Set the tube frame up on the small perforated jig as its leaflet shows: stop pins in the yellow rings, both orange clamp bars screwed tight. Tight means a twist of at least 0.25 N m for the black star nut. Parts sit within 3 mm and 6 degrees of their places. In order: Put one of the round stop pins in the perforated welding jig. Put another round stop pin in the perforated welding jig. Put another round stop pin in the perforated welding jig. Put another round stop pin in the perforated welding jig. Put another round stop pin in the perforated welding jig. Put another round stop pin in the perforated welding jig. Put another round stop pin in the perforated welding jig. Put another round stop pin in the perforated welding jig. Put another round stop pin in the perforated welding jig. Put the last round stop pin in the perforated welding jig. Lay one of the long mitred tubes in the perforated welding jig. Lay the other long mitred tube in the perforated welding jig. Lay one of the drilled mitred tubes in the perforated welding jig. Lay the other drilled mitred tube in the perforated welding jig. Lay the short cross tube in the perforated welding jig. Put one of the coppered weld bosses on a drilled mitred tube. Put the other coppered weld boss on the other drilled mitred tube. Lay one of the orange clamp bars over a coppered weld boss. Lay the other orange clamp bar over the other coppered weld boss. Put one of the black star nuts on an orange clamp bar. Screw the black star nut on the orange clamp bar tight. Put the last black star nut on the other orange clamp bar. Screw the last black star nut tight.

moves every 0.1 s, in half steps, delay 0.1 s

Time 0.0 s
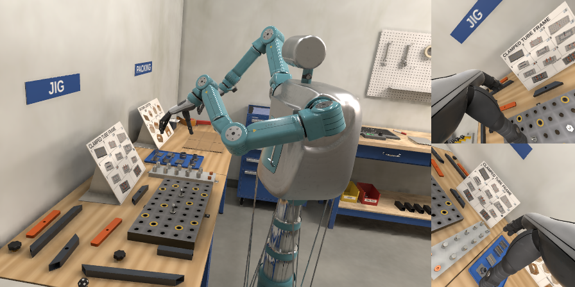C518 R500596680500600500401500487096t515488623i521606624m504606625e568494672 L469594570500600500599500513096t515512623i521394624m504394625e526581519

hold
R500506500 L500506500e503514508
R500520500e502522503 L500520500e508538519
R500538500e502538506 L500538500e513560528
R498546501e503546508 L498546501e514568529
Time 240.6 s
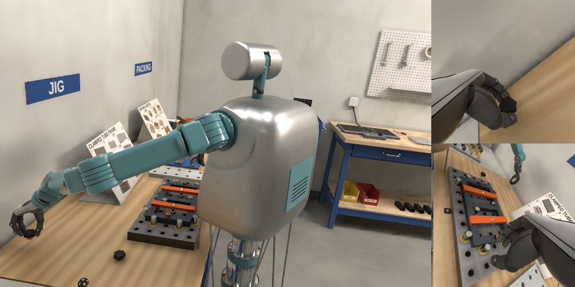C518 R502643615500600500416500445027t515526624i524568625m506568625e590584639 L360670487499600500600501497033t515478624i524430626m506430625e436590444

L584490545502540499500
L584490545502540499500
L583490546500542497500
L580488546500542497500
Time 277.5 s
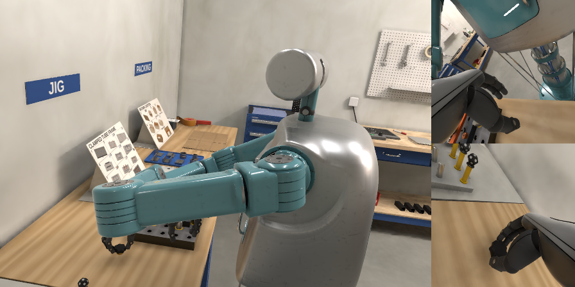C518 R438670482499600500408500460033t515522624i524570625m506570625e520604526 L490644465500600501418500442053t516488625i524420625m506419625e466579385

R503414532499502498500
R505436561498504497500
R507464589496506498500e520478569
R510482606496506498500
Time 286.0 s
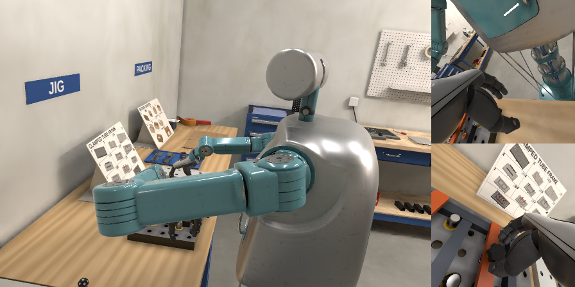C518 R474659586501600500408500538049t512513624i524577625m506577625e568600576 L490644465500600500418500442053t516488625i524420625m506419625e466579385

R546502482500472500500t501502500
R544500523498472501500
R522500554498474501500
R513500569
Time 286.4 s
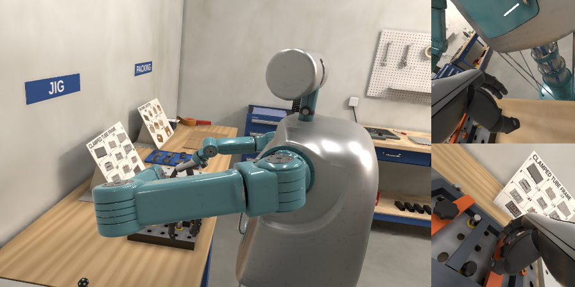C518 R478659581500600500402500517047t515517624i524577625m507579626e573598578 L490644465500600501418500442053t516488625i524420625m506419625e466579385

R511500566m499495499e497484507
R484500546i499497500
R459502515i499496500m500499500
R464502474
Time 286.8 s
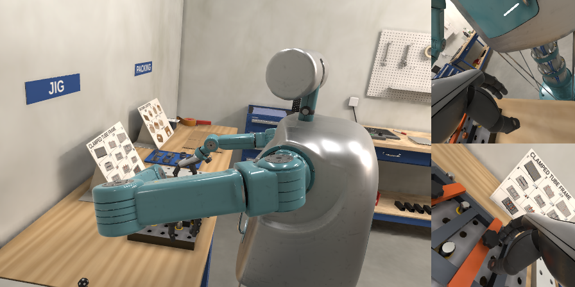C518 R478659593500600500401500511046t515517624i524578625m506577625e571595579 L490644465500600501418500442053t516488625i524420625m506419625e466578385

R485500449502500499500m500501500
R493498436t501500500
R493498436t504503500
R517500455t505505500i500501500
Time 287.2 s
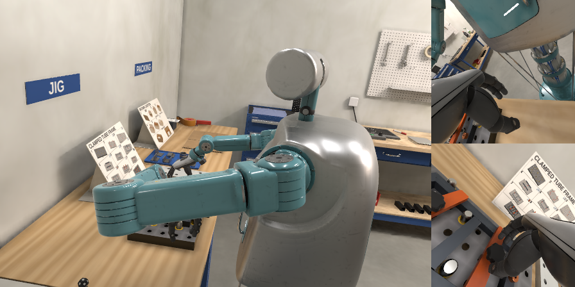C518 R474659585501600500401500511050t512512624i523577625m506577625e568597577 L490644465500600500418500442053t516488625i524420625m506419625e466578385

R544502486t501502500
R536500526
R514500554
R509502567
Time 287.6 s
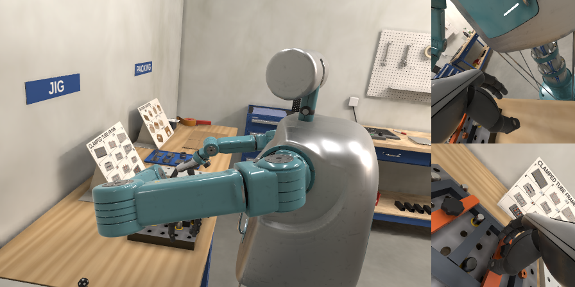C518 R479659581500600500401500511047t516516624i524577625m507580625e574596578 L490644465500600501418500442053t516488625i524420625m506419625e466578385

R508502566m499494499
R484502546i499496500m500496500
R456500514m500499500
R463500473
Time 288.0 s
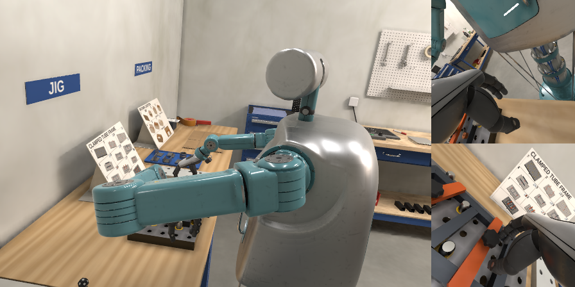C518 R479659593500600500401500511046t515516624i524578625m506577625e571596578 L490644465500600501418500442053t516488625i524420625m506419625e466578385

R484500447
R493500436e503500500
R493500436
R517500455t505505500
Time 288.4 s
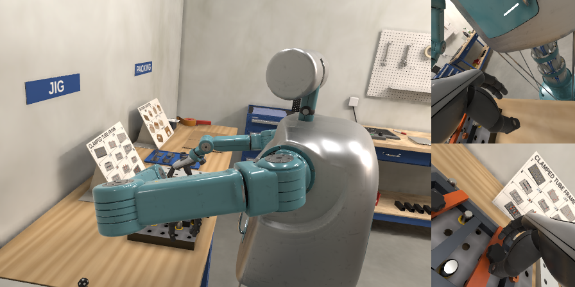C518 R474659585501600500401501511050t512512624i523577625m506577625e568597577 L490644465500600500418500442053t516488625i524420625m506419625e466578385

R545502487t502502500
R536500526t500501500
R514500554t499500500
R508502569
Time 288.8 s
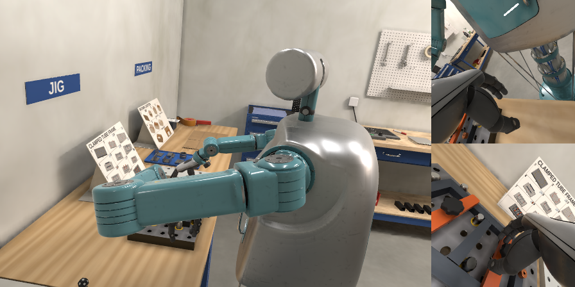C518 R479659581500600500401500511047t516516624i523577625m507580625e573596579 L490644465500600501418500442053t516488625i524420625m506419625e466578385

R508502566
R484500546i500497500m500497500
R459500515i500496500m500499500
R462500475i500499500
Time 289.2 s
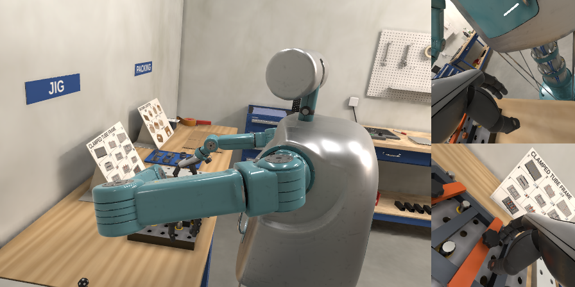C518 R479660593500600500401500511046t515517624i524578625m506577625e571595579 L490644465500600501418500442053t516488625i524420625m506419625e466578385

R486500453m500501500
R501498464
Rt504502500
Rt505503500
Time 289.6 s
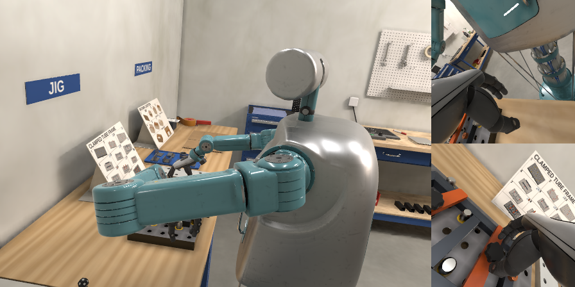C518 R475659587501600500401500511048t512514624i524577625m506577625e568596577 L490644465500600501418500442053t516488625i524420625m506419625e466578385

Rt505504500
R496500491t505505500
R489500468t504506500
R490500448t504507500
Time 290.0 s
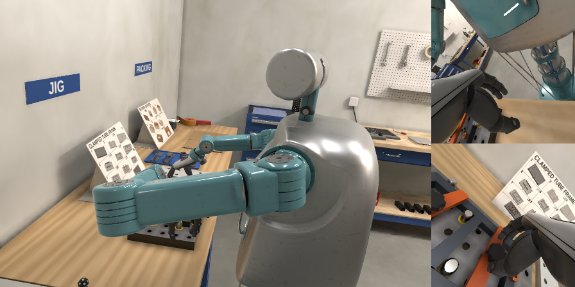C518 R474659587501600500401500511049t514513624i524577625m506578625e568596577 L490644465500600501418500442053t516488625i524420625m506419625e466578385

R517500458
R546502489t500501500
R537500527t498498500
R514500554
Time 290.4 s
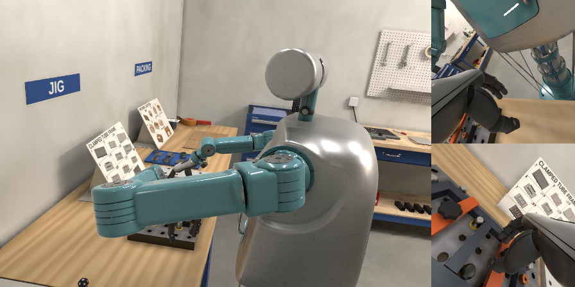C518 R478660579500600501401500511043t518519625i524577625m506578625e572597578 L490644465500600501418500442053t516488625i524420625m506419625e466579385

R509502570m499497500
R508502566t499499500m499494499
R484500546
R456500514i499495500m500499500e450504489
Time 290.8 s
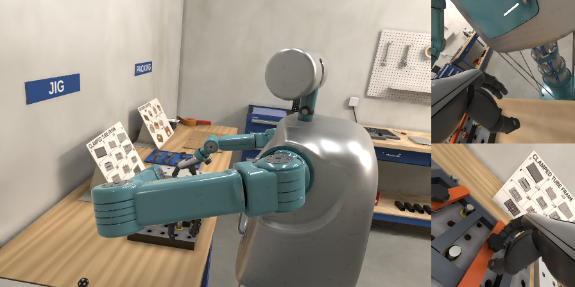C518 R480660591500600500401500511048t516517625i524581626m506578625e573595579 L490644465500600501418500442053t516488625i524420625m506419625e466579385

R462500475i500499500
R486500446
R495500435
R492500434
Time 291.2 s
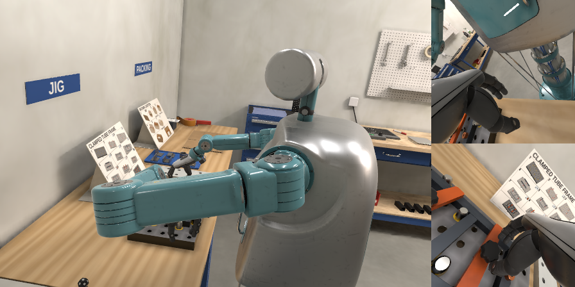C518 R474660588501600501401501511048t511514624i524577625m506577625e568596578 L490644465500600501418500442053t516488625i524420625m506419625e466579385

R516500457t505505500
R545502487t502502500
R539500526t500501500
R514500554t499500500
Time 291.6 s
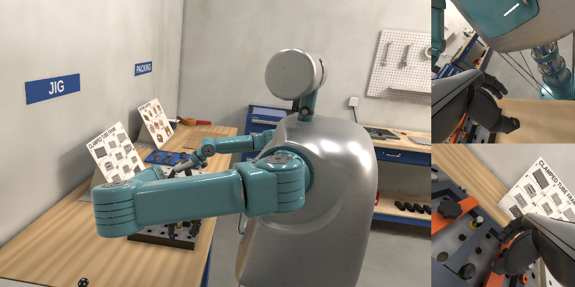C518 R477660579500600501401500511045t516516625i524577625m506577625e572596578 L490644465500600501418501442053t516488625i524420625m506419625e466579385

R509502570
R508502566
R484502546m499496499
R459500515i499495500m500499500
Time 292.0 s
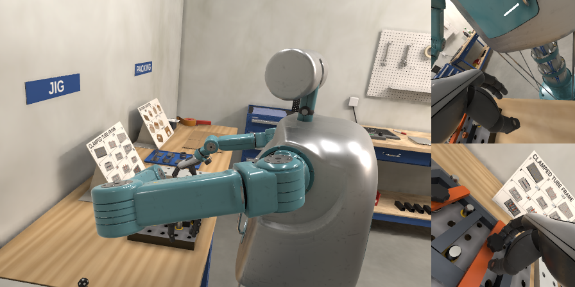C518 R480660591500600500401500511048t515517625i525581626m507578626e573594579 L490644465500600501418501442053t516488625i524420625m506419625e466579385

R462500475i500499500
R484500447m500501500
R493500436
R492500434t505503500
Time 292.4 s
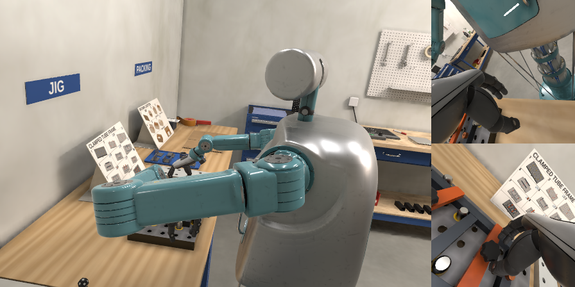C518 R474660588501600501401501511048t511514624i524577626m506577625e568596578 L490644465500600501418500442053t516488625i524420625m506419625e466579385

R516500454t505505500e523494508
R545502487
R539500526t500501500
R514500554t499500500
